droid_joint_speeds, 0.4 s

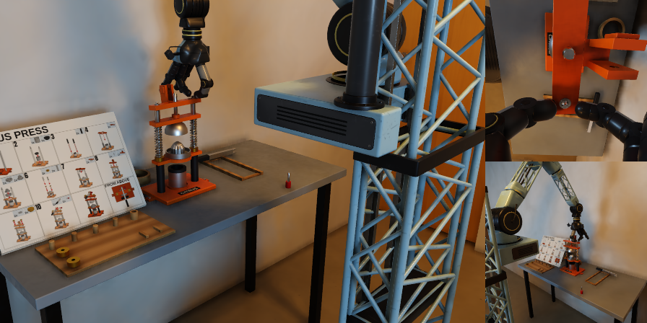R joints -10 33 -13 114 12 34 -11, 659 0 301, 1 0 -100, 100 0 1, 22, tips 0 -24 158, 30 117 163, 0 22 160, -30 120 162. Torso joints 617. Base. Camera -520 963 629, 66 -67 -34, -71 -71 1

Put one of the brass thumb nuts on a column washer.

[-0.01, -0.03, -0.01, 0.00, -0.01, 0.03, 0.01, 0.82, 0.000, -0.008, 0.000, 0.000, 0.005, -0.004, 0.000, 0.008, 0.000, 0.000, 0.005, -0.003, 0.000, 0.000, 0.000, 0.000]
